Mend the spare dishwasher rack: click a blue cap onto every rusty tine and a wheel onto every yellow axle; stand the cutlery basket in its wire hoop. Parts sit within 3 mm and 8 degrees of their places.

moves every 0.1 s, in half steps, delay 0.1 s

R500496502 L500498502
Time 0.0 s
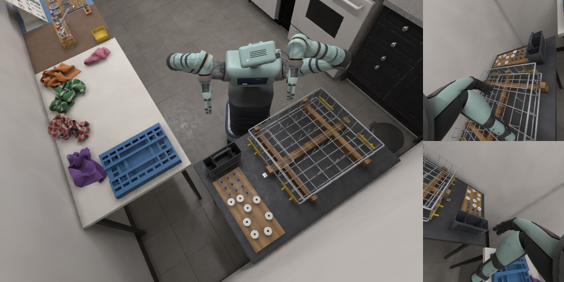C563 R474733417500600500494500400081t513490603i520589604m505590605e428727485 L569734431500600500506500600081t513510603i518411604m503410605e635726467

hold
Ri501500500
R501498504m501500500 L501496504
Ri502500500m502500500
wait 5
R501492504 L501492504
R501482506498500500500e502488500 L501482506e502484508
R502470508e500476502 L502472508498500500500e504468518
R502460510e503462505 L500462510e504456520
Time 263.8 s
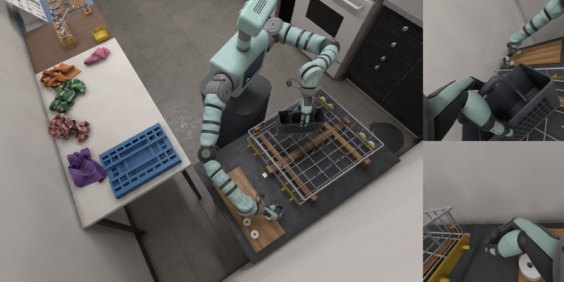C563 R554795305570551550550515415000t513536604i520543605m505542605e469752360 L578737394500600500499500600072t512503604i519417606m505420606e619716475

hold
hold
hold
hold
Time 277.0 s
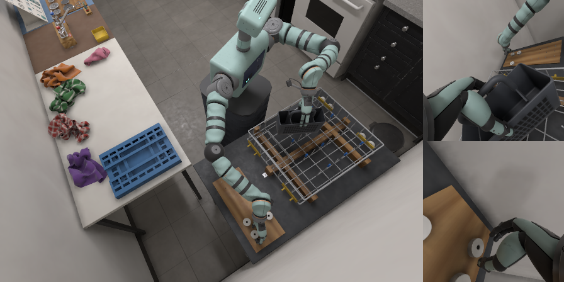C563 R521797276467594491528500404045t513511604i520568605m505568605e479734354 L578737394500600500499500600072t513503604i520417606m506420606e619716475

R500518502
R500522502
R499520504
R499516504t500503500i500497500m500497500
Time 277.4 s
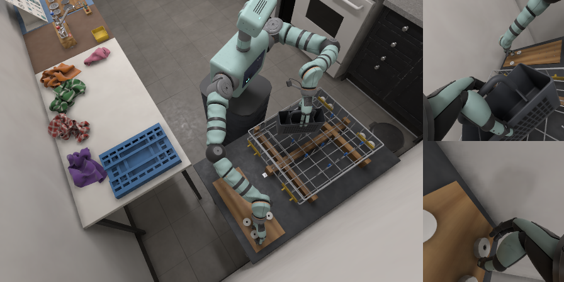C563 R521803276467594491528500404045t513511604i520568605m505568605e480737354 L578737393500600500499500600072t513503604i520417606m506420606e619716475

R499510504t500506500i500495500m500495500
R499504504i500495500
Rt500505500i500495500m500495500
Rt500504500i500495500m500495500
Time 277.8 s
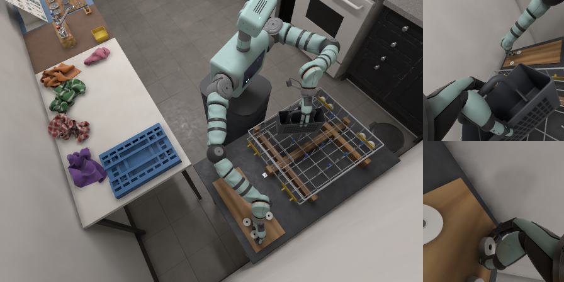C563 R521805276467594491527500404036t513515604i520563605m505563605e481738354 L578737394500600500499500600072t513503604i520417606m506420606e619716475

Rt500499500i500495500m500498500
Rt500502500i500499500
Rt500509498i500498499m500497499
Rt501516497i499496499m500494498
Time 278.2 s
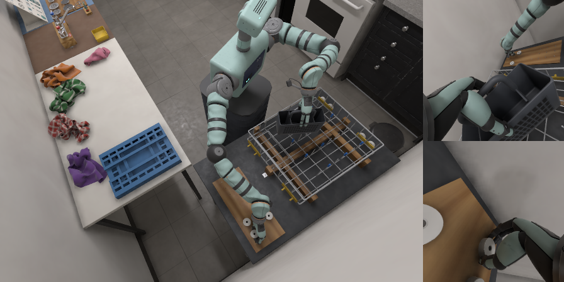C563 R521805276467594491528500404034t513515605i520561605m505562605e481738354 L578737394500600500499500600072t513503604i520417606m506420606e619716475

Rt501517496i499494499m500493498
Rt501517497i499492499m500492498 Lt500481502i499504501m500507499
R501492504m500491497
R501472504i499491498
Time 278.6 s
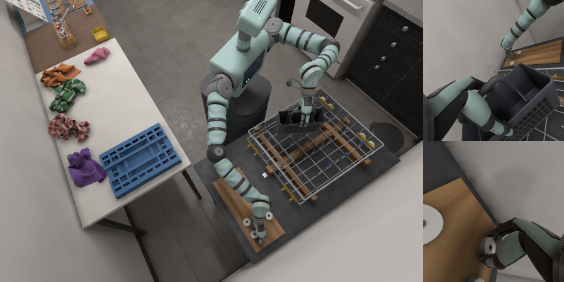C563 R521805276467594491528500404031t513518604i520561605m505562605e481738354 L578737394500600500499500600072t513502605i519416606m506419605e619716475

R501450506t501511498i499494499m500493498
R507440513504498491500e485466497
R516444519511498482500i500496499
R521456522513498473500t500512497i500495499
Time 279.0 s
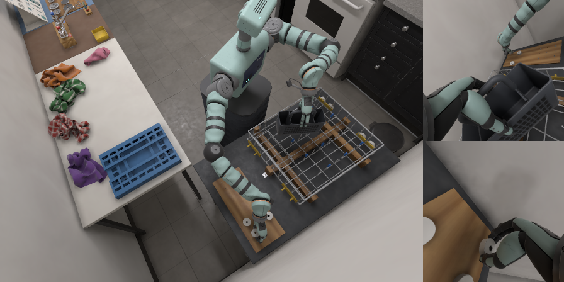C563 R523795277472596493528501404031t513518605i520560605m505561605e478733354 L578737394500600500499500600073t513501605i519415606m506418605e619716475

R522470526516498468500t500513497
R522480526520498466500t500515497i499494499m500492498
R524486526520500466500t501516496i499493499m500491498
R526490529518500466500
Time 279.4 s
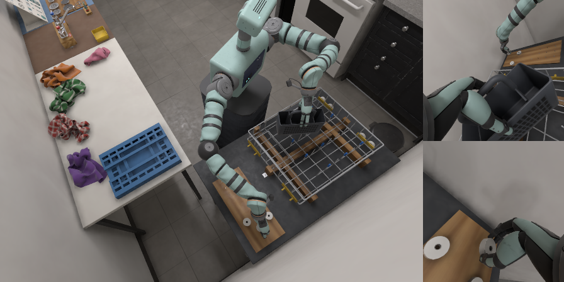C563 R528790282495600505530507405031t513518604i520560605m505562605e473729354 L578737394500600500499500600073t513501605i519415606m506418605e619716475

R526494529518498466500
R524498528518498466500
R524502528518498466500 Lt500484501i499507502m500510500
R524506530520498466500
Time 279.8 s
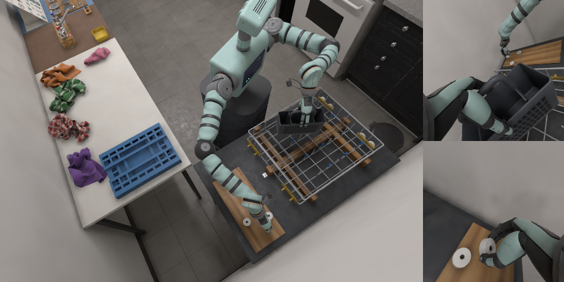C563 R535790288520596519534511406030t513518604i520560605m505562606e469730355 L578737394500600500499500600073t513501605i519415606m506418605e619716475

R526508529520498466500
R526506527518498466500
R526506527518498466500t500510498i499495499m500493498
R526508529518498466500
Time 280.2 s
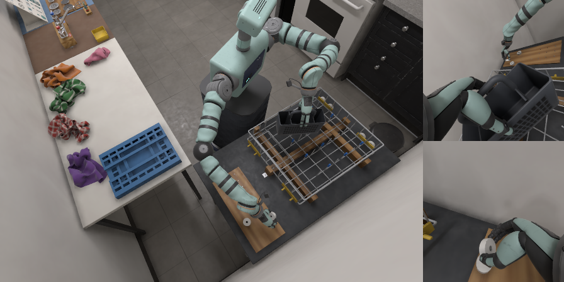C563 R542792294543584532538515409030t513518604i520560605m505562606e466735356 L578737394500600500499500600072t513502605i519415606m506418605e619716475

R524508530518498466500
R524508530518498466500
R526508529518498466500t501512498
R528508529518498466500t501513497
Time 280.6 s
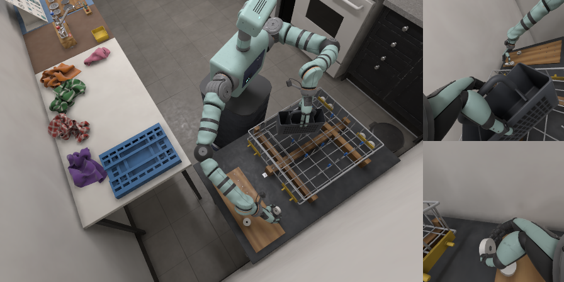C563 R548794301562565544544517412031t513518604i520560605m506562606e466744358 L578737394500600500499500600072t513502605i519415606m506418605e619716475

R529508531518498466500
R528508529518500466500t501514497m499492497e525570522
R528508529516500468500e532574526
R533506532512498479500t500512498m500493498e529554521
